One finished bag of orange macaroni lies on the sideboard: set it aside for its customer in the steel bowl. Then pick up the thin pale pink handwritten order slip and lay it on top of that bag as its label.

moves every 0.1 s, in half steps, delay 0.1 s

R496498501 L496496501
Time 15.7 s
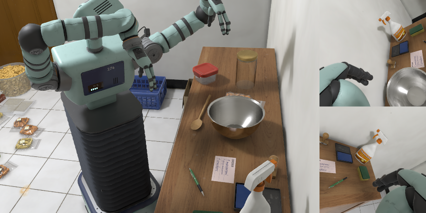C534 R478642496500600500547500412080t513490603i518589604m503590605e394597495 L544624554500600500453500588080t513510603i518411604m503410605e540633624

L496498501
L498500498500498500500
R498496500 L499506490502494500500
L500512484504492499500
L503520478504490499500
L506526473504486499500
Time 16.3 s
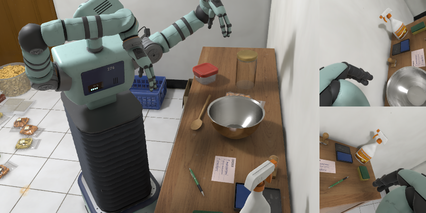C534 R478642496500600500547500412080t513490603i518589604m503590605e394597495 L545626552500600502449498586080t513510603i518411604m503410605e540632624

L510532471504484497500
L514540470505482495500
L520546470505478495500e494488497
L526550475503478492500e492484501
L531556480501478490500e492484503
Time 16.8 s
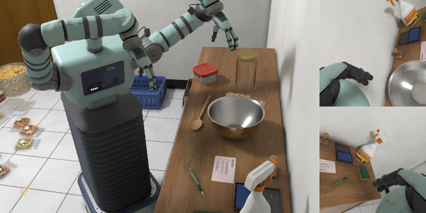C534 R478642496500600500547500412080t513490603i518589604m503590605e394597495 L549637543502600507435496576080t513510603i518411604m503410605e539629622

L538560487501476490500e491486505
L541562497501478490500e489484509
L543566508499480490500e488488513
L544568518499480490500e488490515
L545570528499482490500e488492517
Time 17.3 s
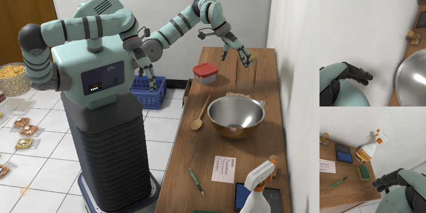C534 R478642496500600500547500412080t513490603i518589604m503590605e394597495 L561654540509599510421501561080t513510603i518411604m503410605e536625624

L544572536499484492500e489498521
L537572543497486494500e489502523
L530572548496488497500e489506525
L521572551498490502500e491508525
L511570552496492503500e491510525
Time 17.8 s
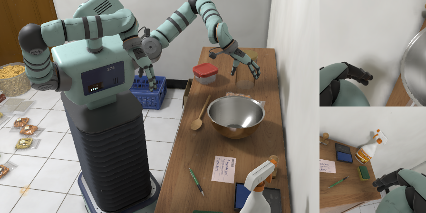C534 R478642496500600500547500412080t513490603i518589604m503590605e394597495 L572675550513599510413507549080t513510603i518411604m503410605e531623631

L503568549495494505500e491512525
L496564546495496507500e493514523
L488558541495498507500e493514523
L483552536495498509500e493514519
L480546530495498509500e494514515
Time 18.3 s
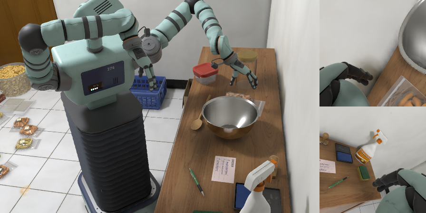C534 R478642496500600500547500412080t513490603i518589604m503590605e394597495 L573694563508600505411505544080t513510603i518411604m503410605e528626639

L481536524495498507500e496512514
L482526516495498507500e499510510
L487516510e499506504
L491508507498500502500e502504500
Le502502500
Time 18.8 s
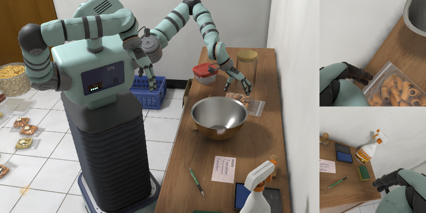C534 R478642496500600500547500412080t513490603i518589604m503590605e394597495 L569704568501600500410500543080t513510603i518411604m503410605e526628642

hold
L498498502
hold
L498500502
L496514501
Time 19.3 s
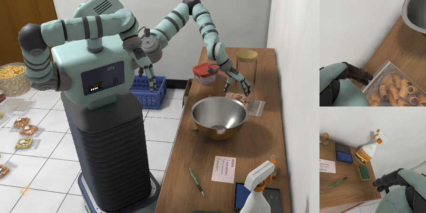C534 R478642496500600500547500412080t513490603i518589604m503590605e394597495 L568705568500600500410500543080t513510603i518411604m503410605e526629643

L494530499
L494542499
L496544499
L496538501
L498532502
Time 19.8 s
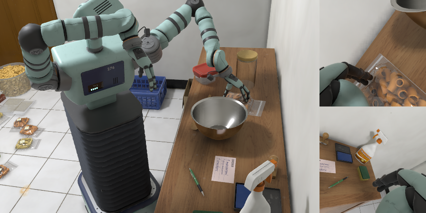C534 R478642496500600500547500412080t513490603i518589604m503590605e394597495 L568714568500600500410501543080t513511603i518411604m503410605e529630640

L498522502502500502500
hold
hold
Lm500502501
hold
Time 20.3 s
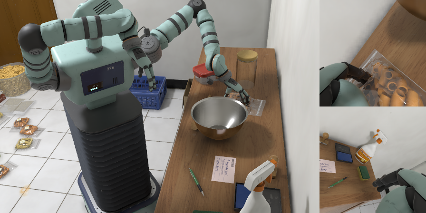C534 R478642496500600500547500412080t513490603i518589604m503590605e395597495 L568718568501600500410501543080t512511603i518410604m503409605e531631638

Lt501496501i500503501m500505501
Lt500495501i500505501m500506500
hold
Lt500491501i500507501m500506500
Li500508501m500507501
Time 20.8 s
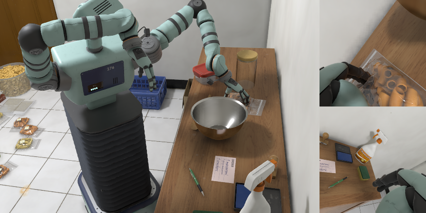C534 R478642496500600500547500412080t513490603i518589604m503590605e394597495 L568719568501600500410501543080t513509603i518413604m503411605e531631638

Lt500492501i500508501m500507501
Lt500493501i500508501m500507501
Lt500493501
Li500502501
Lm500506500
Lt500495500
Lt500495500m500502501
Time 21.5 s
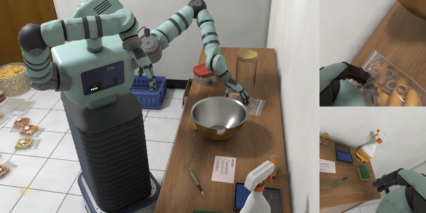C534 R478642496500600500547500412080t513490603i518589604m503590605e394597495 L568719568501600500410501543072t513501605i518416605m503415605e531631638

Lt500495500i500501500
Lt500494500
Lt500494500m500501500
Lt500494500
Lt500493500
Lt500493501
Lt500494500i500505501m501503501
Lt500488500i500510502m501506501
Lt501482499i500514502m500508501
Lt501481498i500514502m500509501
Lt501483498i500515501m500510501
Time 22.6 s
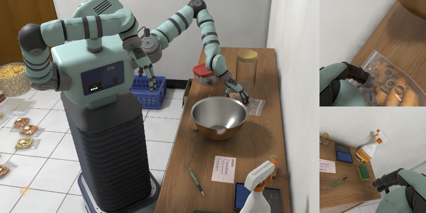C534 R478642496500600500547500412080t513490603i518589604m503590605e394597495 L568719568501600500410501543061t513490605i517418605m503414605e531631638

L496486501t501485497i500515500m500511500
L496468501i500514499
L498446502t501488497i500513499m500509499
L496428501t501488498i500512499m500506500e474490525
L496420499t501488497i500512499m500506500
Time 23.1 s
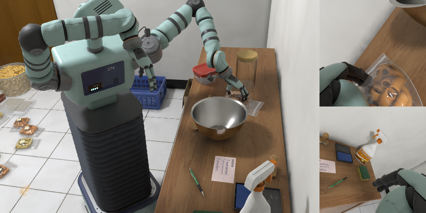C534 R478642496499600500547501412080t513490603i518589604m503590605e394597495 L568713568500600500410500543039t513479603i518429606m503426605e529629640

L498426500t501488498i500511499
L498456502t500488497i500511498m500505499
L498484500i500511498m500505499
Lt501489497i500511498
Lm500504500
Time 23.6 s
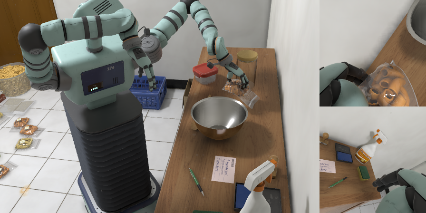C534 R478642496500600500547500412080t513490603i518589604m503590605e394597495 L568699568500600500410500543027t513473603i518434605m503431605e523627644

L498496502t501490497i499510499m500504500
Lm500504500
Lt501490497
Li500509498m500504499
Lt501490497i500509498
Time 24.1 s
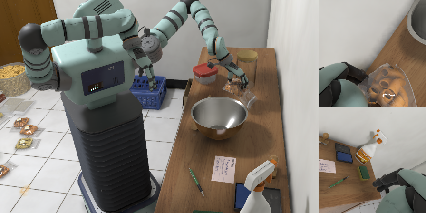C534 R478642496500600500547500412080t513490603i518589604m503590605e394597495 L568699568500600500410500543022t513470602i517437605m503434605e523627644

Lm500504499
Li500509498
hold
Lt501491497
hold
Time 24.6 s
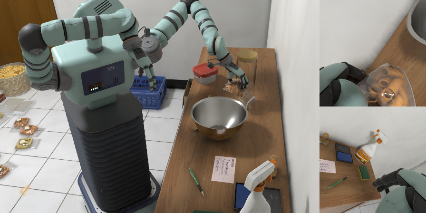C534 R478642496500600500547500412080t513490603i518589604m503590605e394597495 L568699568500600500410500543019t513469602i517439605m503435605e523627644

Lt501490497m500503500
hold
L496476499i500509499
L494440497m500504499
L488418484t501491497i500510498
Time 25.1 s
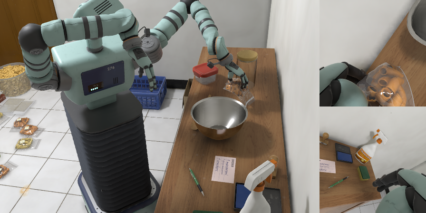C534 R478642496500600500547500412080t513490603i518589604m503590605e394597495 L568697568500600500410500543017t514468602i517439605m504436605e523627645

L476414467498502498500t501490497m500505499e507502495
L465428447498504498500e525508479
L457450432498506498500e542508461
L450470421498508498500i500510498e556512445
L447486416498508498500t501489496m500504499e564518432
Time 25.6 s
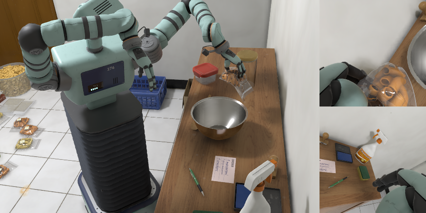C534 R478642496500600500547500412080t513490603i518589604m503590605e394597495 L561678557501600499411501545016t514467603i518440605m504437605e526627641

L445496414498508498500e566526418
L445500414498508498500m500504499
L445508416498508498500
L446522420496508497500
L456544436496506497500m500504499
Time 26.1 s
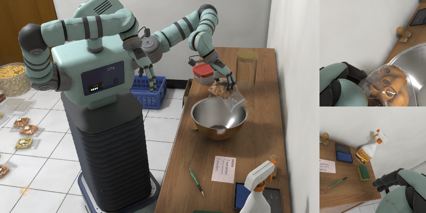C534 R478642496500600500547500412080t513490603i518589604m503590605e394597495 L547678533503600499415503552015t514467603i518441605m504438605e543635619

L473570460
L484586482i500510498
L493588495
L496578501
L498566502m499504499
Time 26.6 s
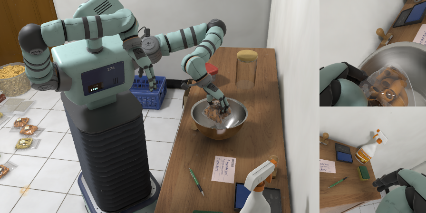C534 R478642496500600500547500412080t513490603i518589604m503590605e394597495 L540698522504600497416505554014t514467603i518441605m504438605e549646605

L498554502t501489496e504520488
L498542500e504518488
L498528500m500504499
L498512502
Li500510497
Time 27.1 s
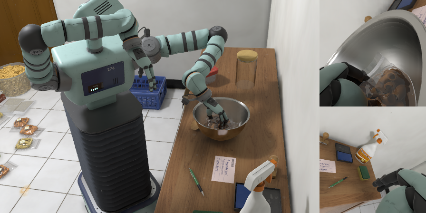C534 R478642496500600500547501412080t513490603i518589604m503590605e394598495 L540713522504600497416505554014t513467603i518442605m504439605e551652602

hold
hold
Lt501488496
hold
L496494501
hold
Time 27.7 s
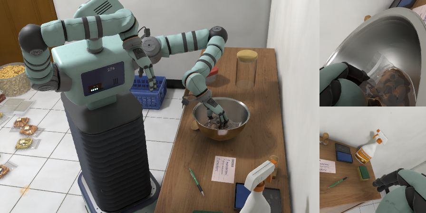C534 R478642496500600500547500412080t513490603i518589604m503590605e394597495 L540714522504600497416505554013t513467603i518442605m504440604e551652602

Lm500504499
hold
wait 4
Lt501491496i500508498m499502499
Lt500506500i500498500m499496500
Lt500522502i500488501m499489501
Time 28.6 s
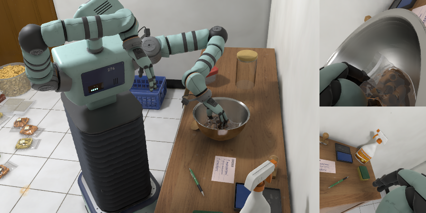C534 R478642496500600500547500412080t513490603i518589604m503590605e394597495 L540713522504600497416505554012t513467603i518442605m504440604e550652602

Lt500527501i500485500m500487501
Lt500526500i500487500m500489501
Li500493500m500495500
Lt500510499i500498500
Lt500501500
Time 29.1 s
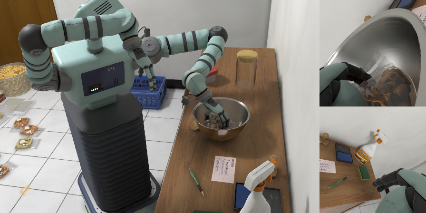C534 R478642496500600500547500412080t513490603i518589604m503590605e394597495 L540713522504600497416505554059t513498604i518426606m504426605e550652602

L498494500t500497500
Lt500496500
L498494502
L498492502
L496490499
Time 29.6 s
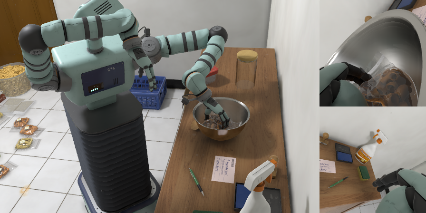C534 R478642496500600500547500412080t513490603i518589604m503590605e394597495 L540713522504600497416505554057t513496604i518426606m503426605e550652602

L496488499
L498478502
L498460502
L498440500500502500500
L498422500500506498500
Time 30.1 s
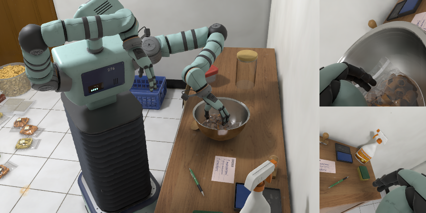C534 R478642496500600500547500412080t513490603i518589604m503590605e394597495 L540706522504600497416505554057t513496604i518426606m503426605e550650603

L497414496500510500500
L496412485500512500500
L495426463502514500500
L492450436502518500500
L491472420500518502500
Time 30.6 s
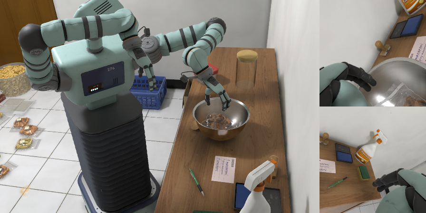C534 R478642496500600500547500412080t513490603i518589604m503590605e394597495 L540685516504600497423505563057t513496604i518426606m503426605e549643603

L489488420500516502500
L490496440500510500500
R496496503 L493498475
hold
hold
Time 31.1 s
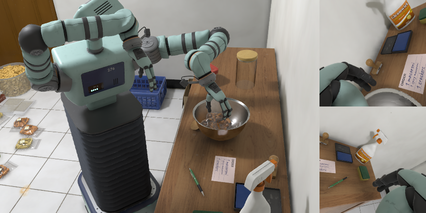C534 R478642496500600500547500412080t513490603i518589604m503590605e394597495 L538684501502600498429503571057t513496604i518426606m503426605e550648588

hold
L498498500
hold
hold
hold
